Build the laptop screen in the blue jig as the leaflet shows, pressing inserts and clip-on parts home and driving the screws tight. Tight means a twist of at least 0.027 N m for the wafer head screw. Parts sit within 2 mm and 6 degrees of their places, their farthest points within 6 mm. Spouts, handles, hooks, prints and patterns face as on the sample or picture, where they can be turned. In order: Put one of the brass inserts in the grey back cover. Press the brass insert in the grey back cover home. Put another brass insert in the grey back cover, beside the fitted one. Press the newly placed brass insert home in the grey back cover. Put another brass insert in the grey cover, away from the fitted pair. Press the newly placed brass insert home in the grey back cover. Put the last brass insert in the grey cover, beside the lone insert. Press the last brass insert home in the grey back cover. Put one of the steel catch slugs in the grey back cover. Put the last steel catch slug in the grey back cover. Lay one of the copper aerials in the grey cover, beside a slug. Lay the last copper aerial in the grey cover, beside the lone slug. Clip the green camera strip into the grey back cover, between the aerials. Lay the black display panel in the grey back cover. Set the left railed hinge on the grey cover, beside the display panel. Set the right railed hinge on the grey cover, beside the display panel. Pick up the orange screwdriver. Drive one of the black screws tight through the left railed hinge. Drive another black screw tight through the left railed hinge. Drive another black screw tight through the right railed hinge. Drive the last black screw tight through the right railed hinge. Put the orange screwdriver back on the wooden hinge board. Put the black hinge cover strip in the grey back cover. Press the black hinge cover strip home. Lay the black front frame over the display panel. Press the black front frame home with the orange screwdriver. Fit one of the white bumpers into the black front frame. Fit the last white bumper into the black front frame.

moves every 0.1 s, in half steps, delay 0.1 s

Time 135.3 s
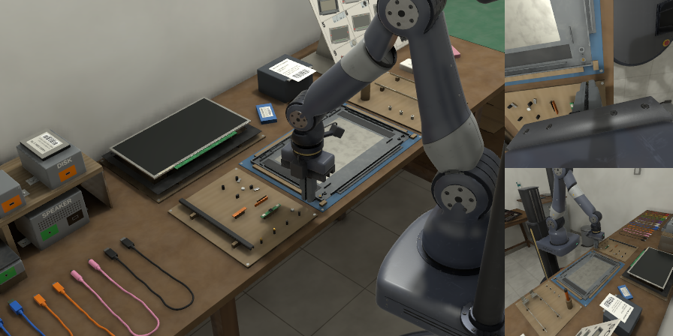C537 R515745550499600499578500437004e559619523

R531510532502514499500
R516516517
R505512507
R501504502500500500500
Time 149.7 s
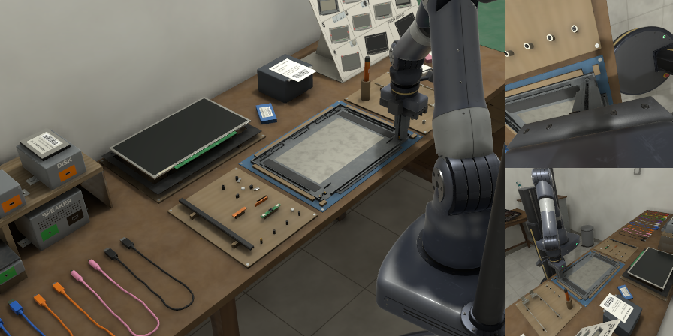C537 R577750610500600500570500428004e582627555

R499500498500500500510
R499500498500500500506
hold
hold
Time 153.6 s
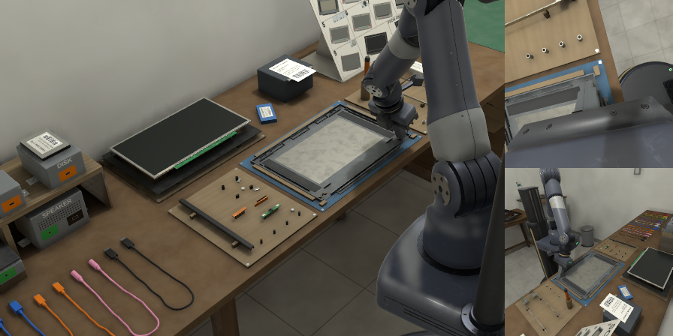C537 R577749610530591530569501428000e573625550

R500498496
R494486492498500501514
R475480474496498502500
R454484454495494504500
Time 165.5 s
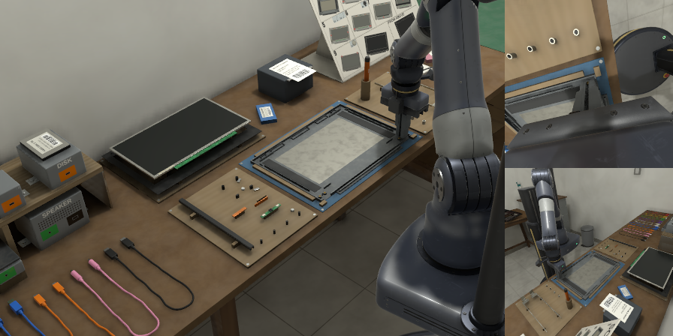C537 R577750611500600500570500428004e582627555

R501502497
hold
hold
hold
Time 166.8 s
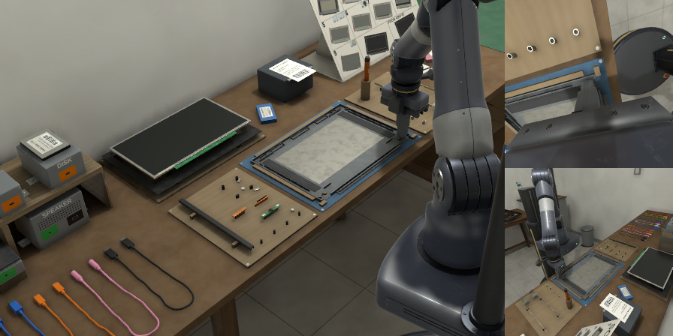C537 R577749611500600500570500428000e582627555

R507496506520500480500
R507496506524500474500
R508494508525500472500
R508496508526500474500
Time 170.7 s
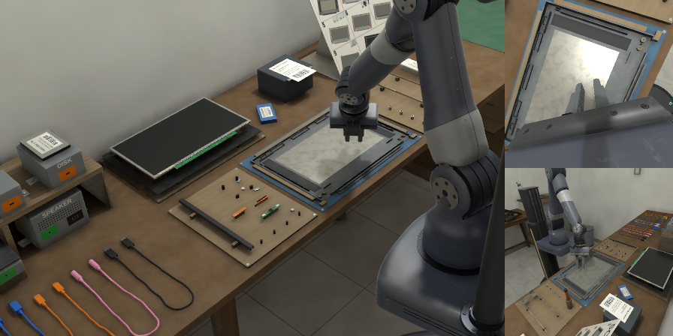C537 R543744602505591542599500488020e566620537

R431500477500462500500
R429500476498460501500
R429500476498460501500
R431500477501462502500
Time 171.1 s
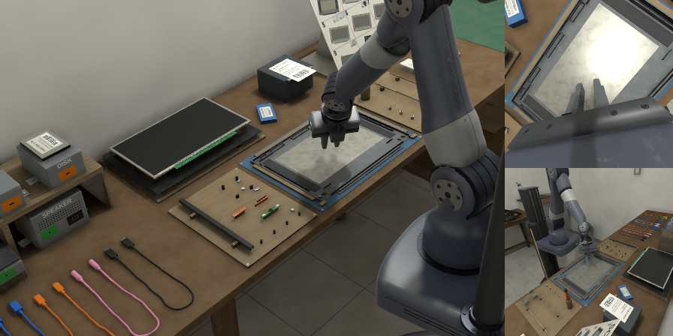C537 R528744596493591542598500518020e563621535

R431500476501462502500
R431498476498462501500
R431498476498462501500
R431500476500462500500
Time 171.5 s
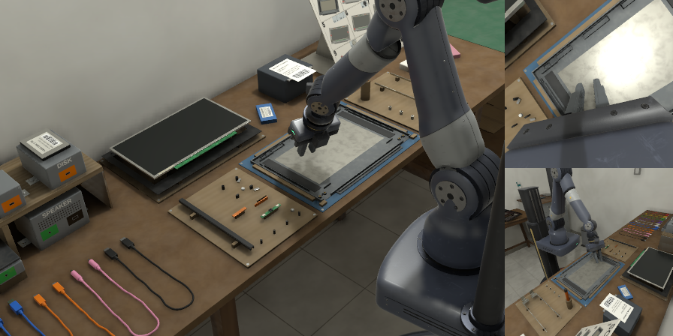C537 R513744591481591538589500545020e559622534

R431500476500462500500
R432500475500462500500
R432498475501460502500
R430498474501460502500
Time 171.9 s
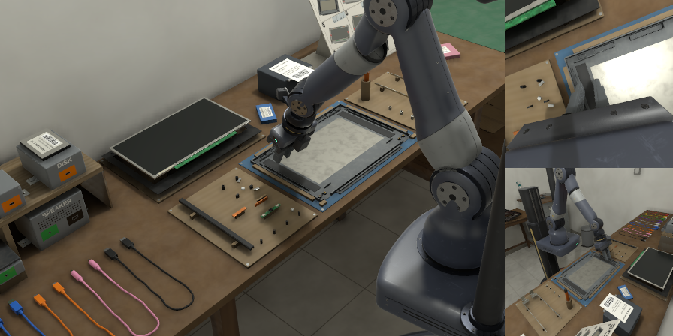C537 R498744586472591531573500568020e554623534

R431498476498462501500
R432500475498462501500
R437500475500462500500
R447500477500464500500
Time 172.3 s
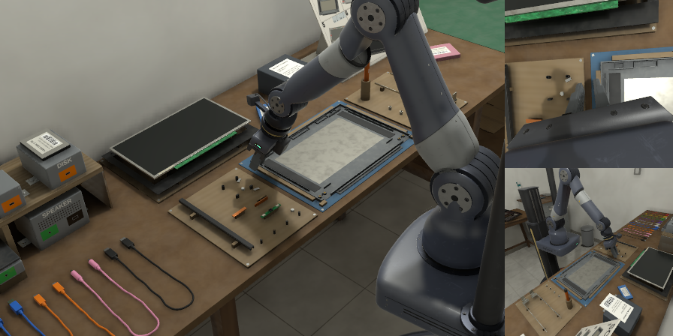C537 R482744580464591521551500586020e548626535

R458500483501468502500
R471506489501480502500
R482512493
R494510496
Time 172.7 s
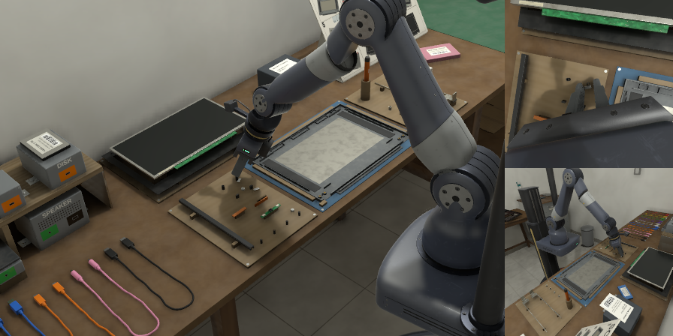C537 R472745576460591513530500595020e543629536

hold
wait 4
R503498501
hold
R503498501
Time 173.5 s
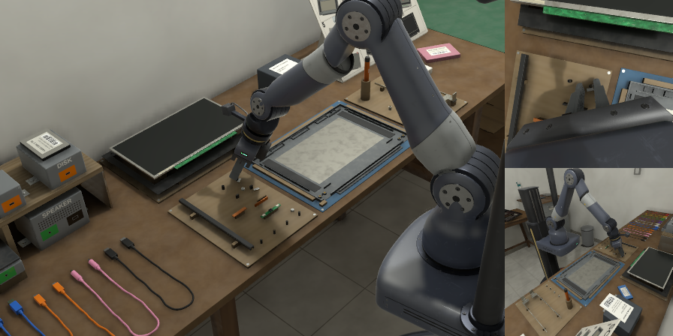C537 R471746576460591513530500595020e542630536

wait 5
R502506499500504500500
R502514499500506500500
R501516497500506500500
R501512497
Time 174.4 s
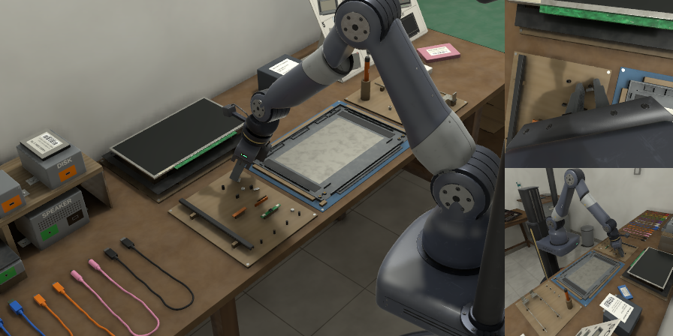C537 R471748576460591514532500595020e542631537

R502506499500502500500
hold
R502500499
R502500499500500500497
hold
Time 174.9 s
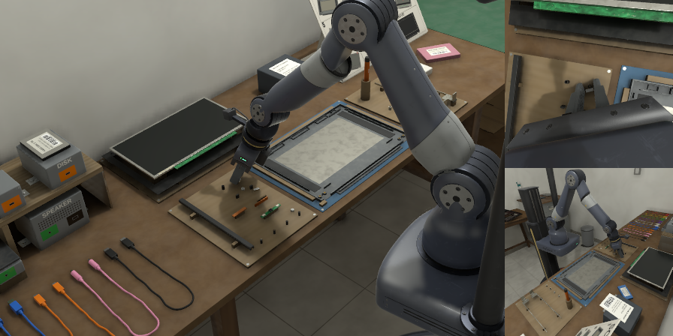C537 R471749576460591515534500594020e540631537

hold
R502498499500500500497
hold
R502498499500500500497
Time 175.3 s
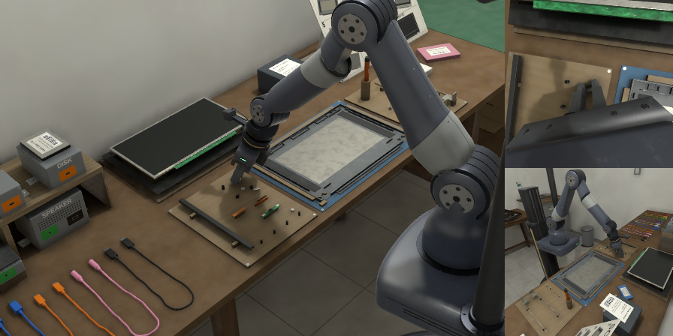C537 R472750576460591515534500594014e540631537

hold
R502498499500500500497
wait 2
R503484501500500500497
R504472505
R521470519500504500500
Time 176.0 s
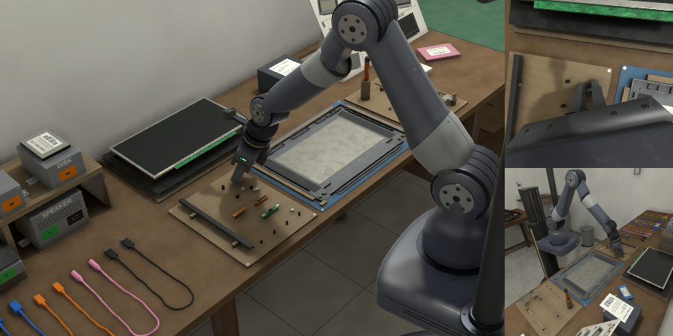C537 R472748576461591514534500594013e541631536

R541480539500508500500
R560490557500512500500
R571496567500514500500
R577498571500516500500
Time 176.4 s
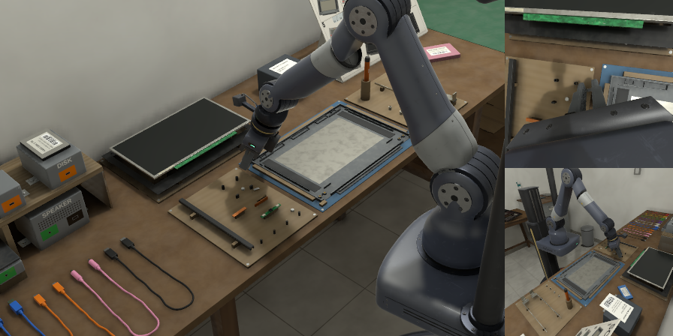C537 R479744584462591517539500592013e547628538

R579500572500516500500
R579500572500516500500
R577500573500516500500
R577500573500516500500
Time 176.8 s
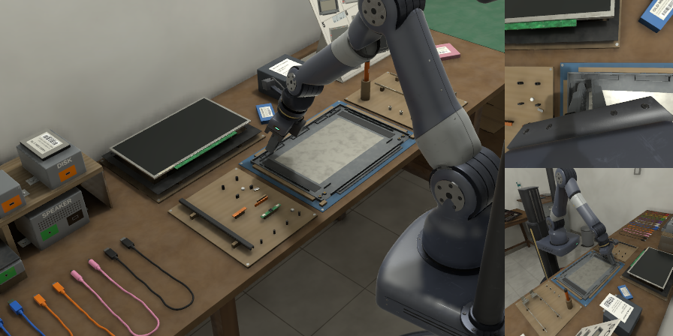C537 R496744600463591521550500587013e554628544

R577500573502516499500
R577498573502516499500
R577498573500516500500
R577500573500516500500
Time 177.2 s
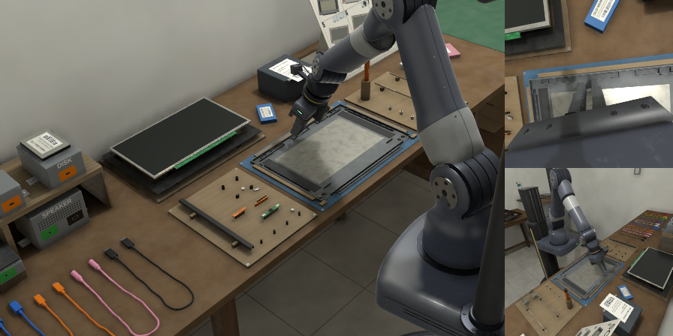C537 R512744616466591525560500580013e561629551

R578500575502516499500
R574498575502516499500
R568498575500516500500
R549502573499510498500
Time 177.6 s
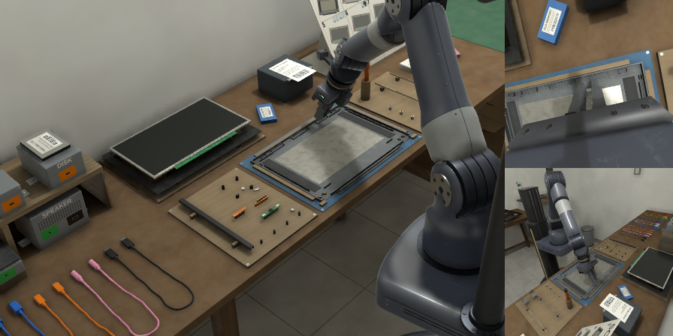C537 R529744633469591529569500572013e568632559

R529504568
R513510545
R505516517
R502512504
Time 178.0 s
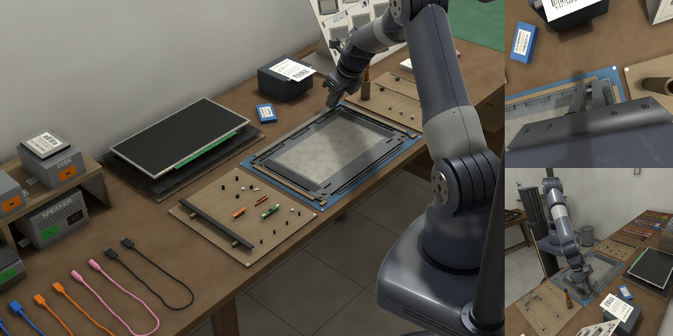C537 R536746646471591530572500569013e570637566

hold
hold
hold
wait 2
R498498496
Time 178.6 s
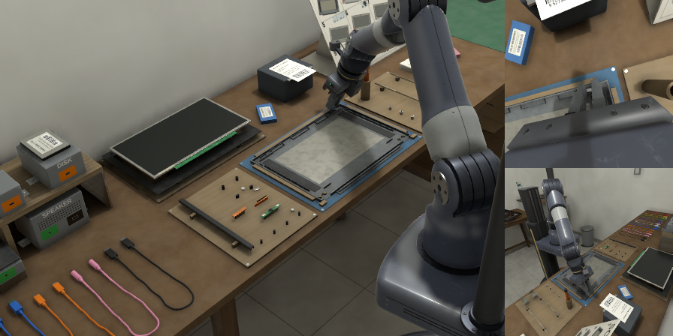C537 R536747647471591530572500569013e570639567

hold
hold
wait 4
R502506499
R502512499
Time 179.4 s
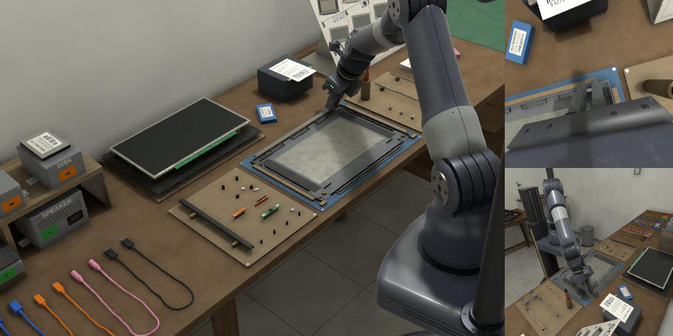C537 R536747647471591530572500569013e570638567

R499510498
R499506498501500502500
hold
R502500499
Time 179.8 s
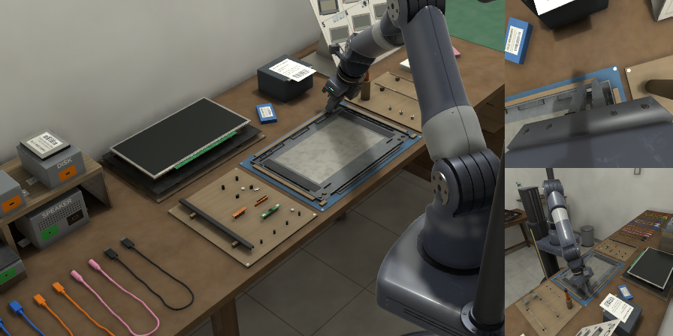C537 R536749647471591530572500569013e570639568

hold
hold
R500500500500500500505
hold
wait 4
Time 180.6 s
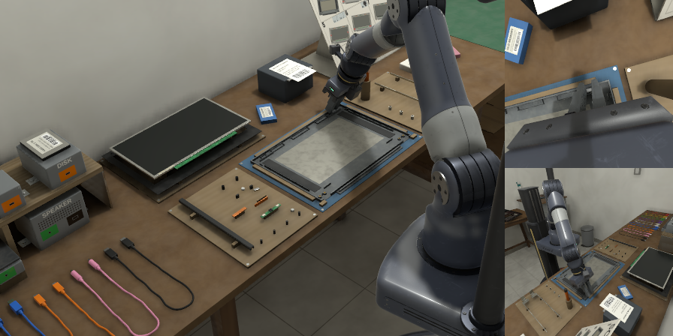C537 R536749647471591530572500569017e570639568

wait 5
R498488494
R494478485499500498503
R482480469493504494500
R470490450485508491500
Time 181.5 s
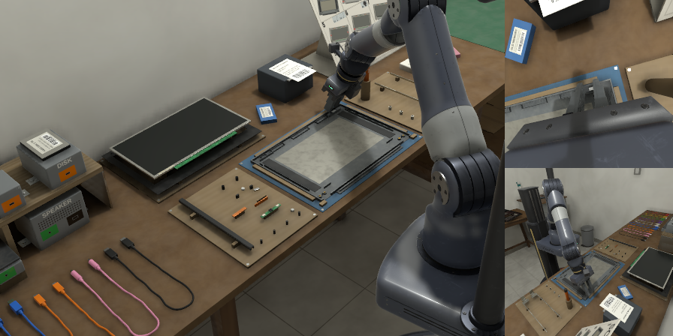C537 R535747645471591530572500569019e570638567

R456496430482508488500
R450498415478510485500
R446496410477510486500
R445496408477510486500
